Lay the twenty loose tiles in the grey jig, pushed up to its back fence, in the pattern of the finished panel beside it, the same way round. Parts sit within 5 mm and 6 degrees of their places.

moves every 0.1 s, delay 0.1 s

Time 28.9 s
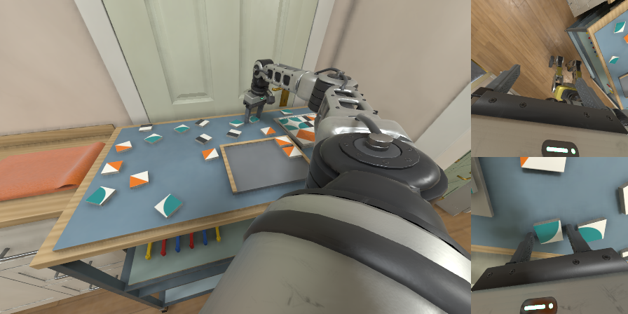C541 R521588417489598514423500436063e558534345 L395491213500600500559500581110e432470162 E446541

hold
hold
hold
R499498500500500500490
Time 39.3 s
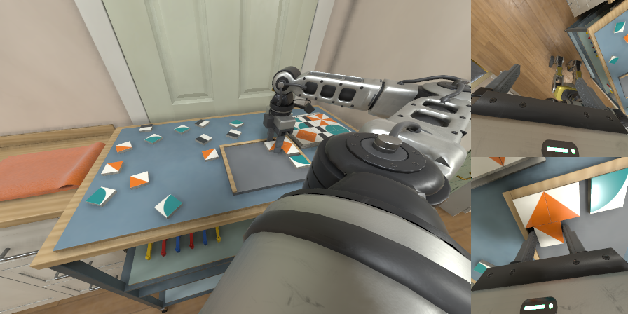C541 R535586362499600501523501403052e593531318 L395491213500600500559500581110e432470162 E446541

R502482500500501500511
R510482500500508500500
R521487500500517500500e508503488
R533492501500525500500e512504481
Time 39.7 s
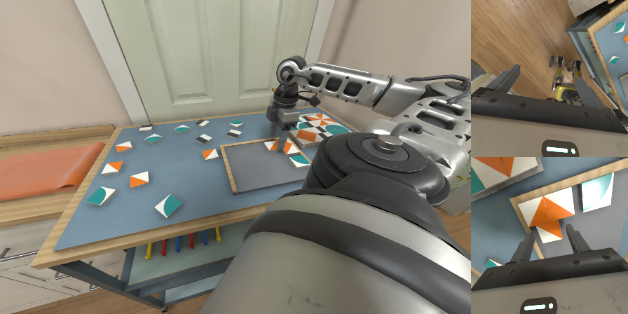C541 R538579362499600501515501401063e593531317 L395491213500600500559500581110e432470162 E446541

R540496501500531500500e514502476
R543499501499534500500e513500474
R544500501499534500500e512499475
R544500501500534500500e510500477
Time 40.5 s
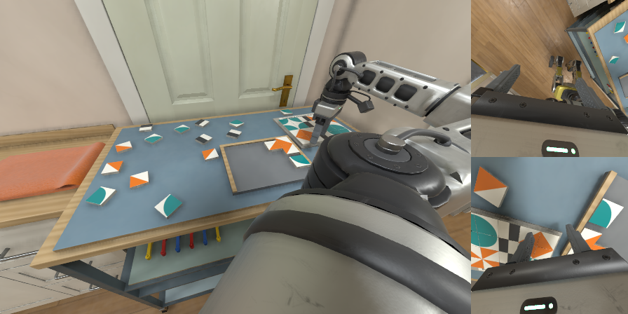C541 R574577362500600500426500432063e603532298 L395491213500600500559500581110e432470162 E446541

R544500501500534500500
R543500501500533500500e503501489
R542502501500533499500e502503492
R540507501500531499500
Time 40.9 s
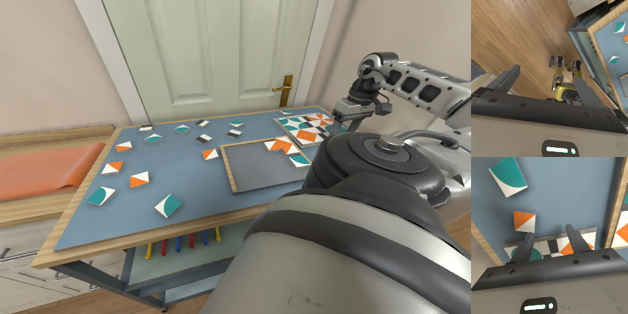C541 R593578363499600500403499477063e604532292 L395491213500600500559500581110e432471162 E446541

R535511501500527500500
R521512500500516500500
R507511500
R500507500
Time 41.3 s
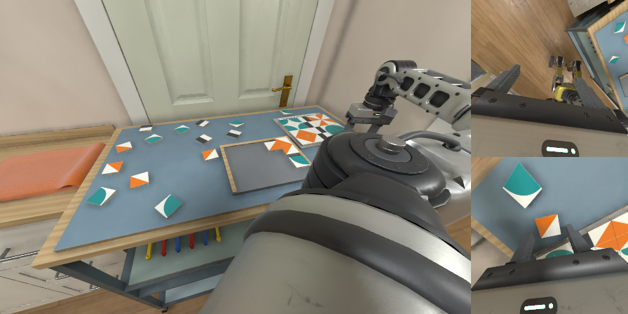C541 R605582363499600500400499510063e604533291 L395492213500600500559500581110e432471161 E446541

hold
hold
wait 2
R500507499
R500515499
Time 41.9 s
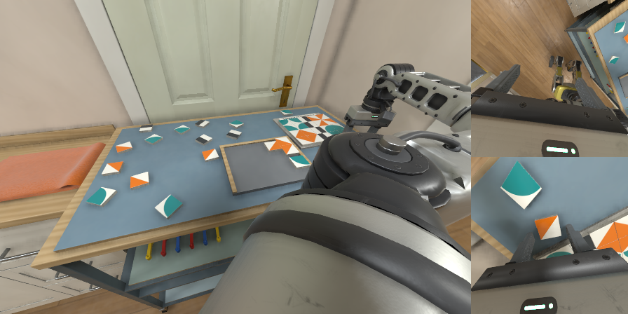C541 R605584363500600500400500509063e605533291 L395492213500600500559500581110e432471161 E446541

R501515500
R500510500
R500505500e500505500
R500502500500500500479
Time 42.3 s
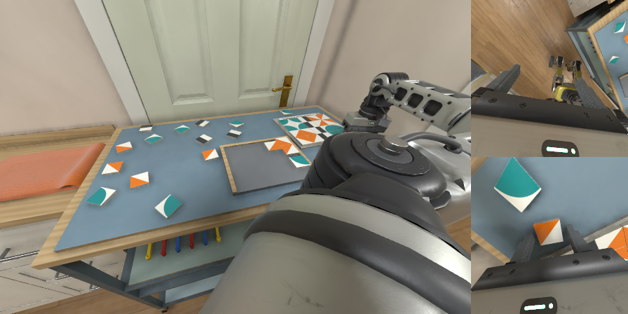C541 R605589363500600500400500509063e605534290 L395492213500600500559500581110e432471161 E446541

hold
R500500500
hold
R500498500500500500490
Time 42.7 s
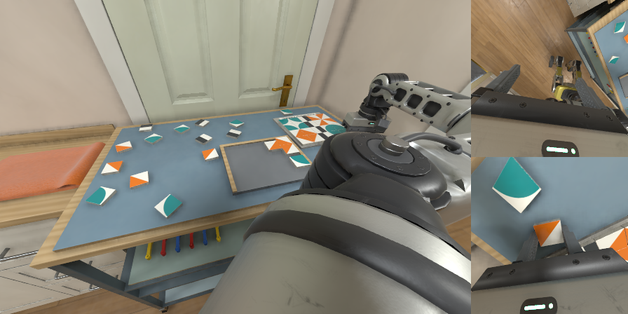C541 R605589363500600500400500509047e605535290 L395491213500600500559500581110e432470162 E446541

R500489500
R498478499500499500500
R491475497500493500500
R482479495500485500500
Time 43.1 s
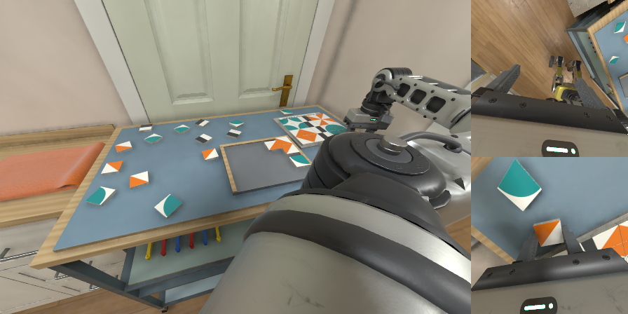C541 R605584362500600500400500509047e605533290 L395491213500600500559500581110e432470162 E446541

R470486493500476500500e501500496
R462491491500469500500e501503496
R458496490500467500500e500501499
R458499489499466500500e500500500
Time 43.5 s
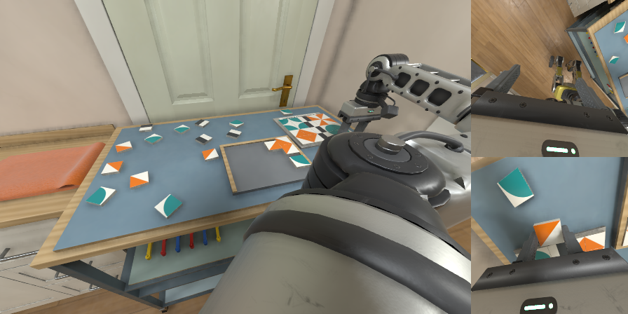C541 R593578360500600501403500475047e605532289 L395491213500600500559500581110e432470162 E446541

R458500489499466500500e499501505
R458500489500466500500e499502506
R457500490500466501500e498502509
R458500490500466501500e497502512
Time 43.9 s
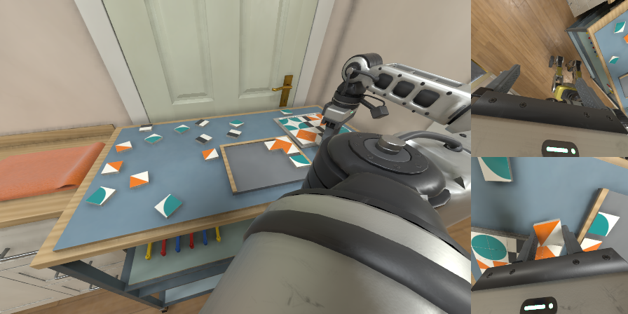C541 R574577355501600500428501431047e605532290 L395491213500600500559500581110e432470162 E446541

R458500490500466500500e496501515
R458500489500466500500e495501518
R458500489499466500500e494501522
R459500490499467500500e492501524
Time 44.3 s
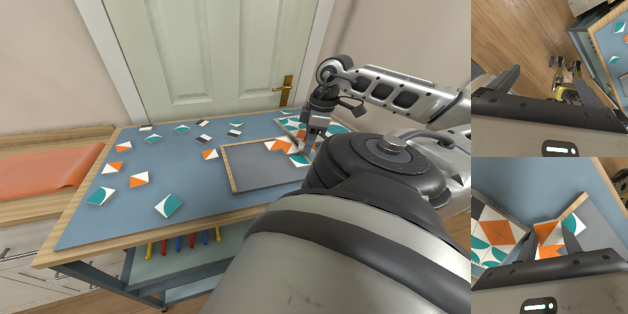C541 R556578350501600501472501404047e603533296 L395491213500600500559500581110e432470162 E446541

R461501490500469501500
R466502491500473501500
R479505495500483500500
R492507498500493500505
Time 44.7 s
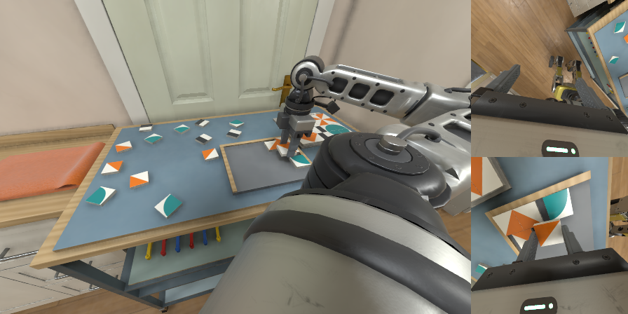C541 R539578346500600500518500402047e599532307 L395491213500600500559500581110e432470162 E446541

R499506500
hold
hold
hold
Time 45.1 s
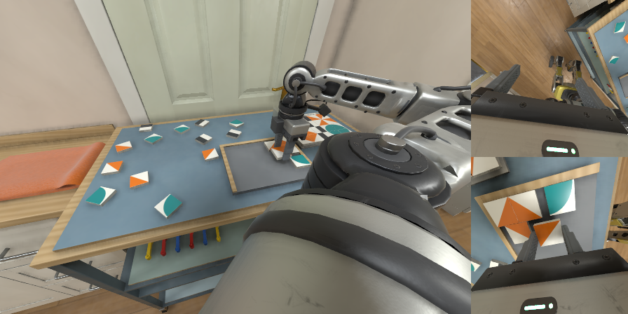C541 R537580346500600500524501403047e599532308 L395491213500600500559500581110e432470162 E446541

hold
R500506500499501500500
R500512501
R500512502
R500508503
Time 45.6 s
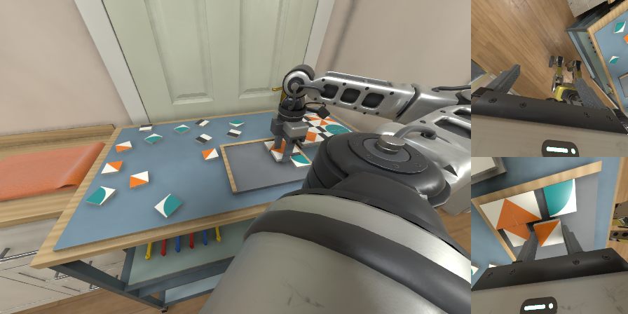C541 R537583346500600500523500403047e598532308 L395491213500600500559500581110e432470162 E446541

R500505506
R501503508
R501501506
R501500503500500500510
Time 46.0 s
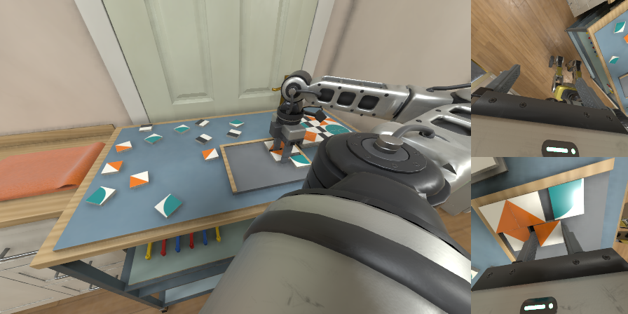C541 R538585348500600500523500403047e598531309 L395491213500600500559500581110e432470162 E446541

R501500501500500500505
R500499500
R500490500e500504501
R500481502500501500511
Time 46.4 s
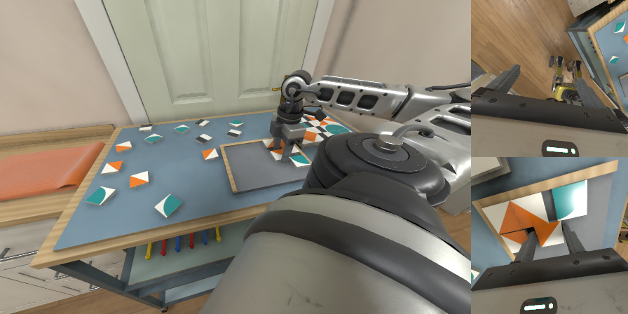C541 R538585349500600499523500403052e598531309 L395491213500600500559500581110e432470162 E446541

R503480511500506502500
R507484522500512504500
R512489537499519507500
R515494548500524510500e495504507
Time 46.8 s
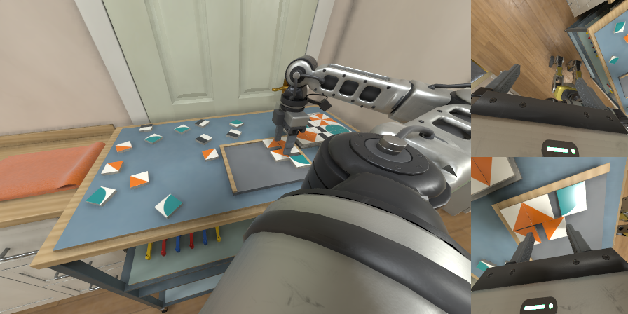C541 R539577354497600500514500401063e597532310 L395491213500600500559500581110e432470162 E446541

R516498553501527510500e495505509
R517500555502528510500e493504511
R517500556503528510500
R517500556505529510500
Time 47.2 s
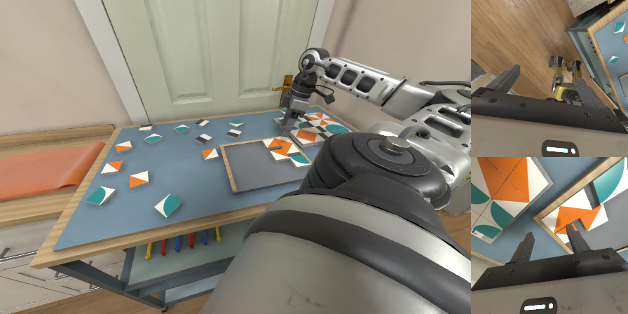C541 R546576376482598504476499403063e595534314 L395491213500600500559500581110e432470162 E446541

R518501556506529509500
R518501557507529509500
R518501558508530508500e486503517
R518500559509530507500
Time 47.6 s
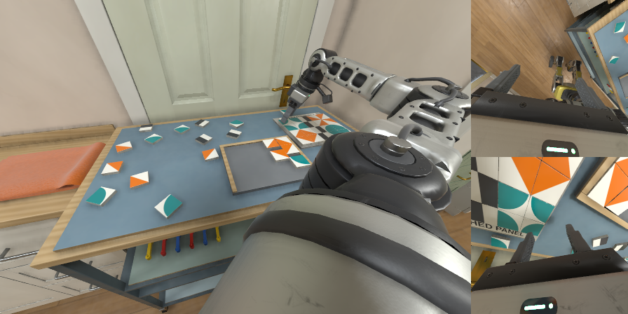C541 R554576400473594521438499422063e591534321 L395491213500600500559500581110e432470162 E446541

R518500559510530506500
R518502558510530505500
R516507553510527504500
R513511544509522503500
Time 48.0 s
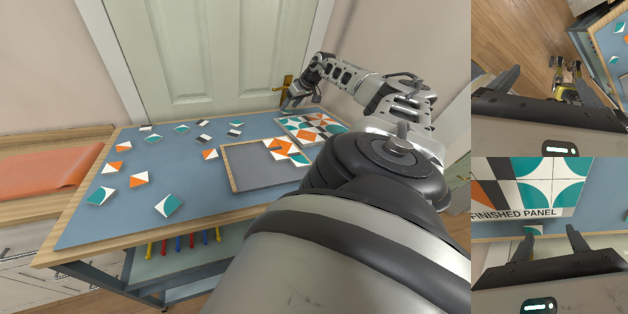C541 R562576425478588543410499456063e582533330 L395491213500600500559500581110e432470162 E446541

R508512526506514501500
R503511510
R501507502
hold
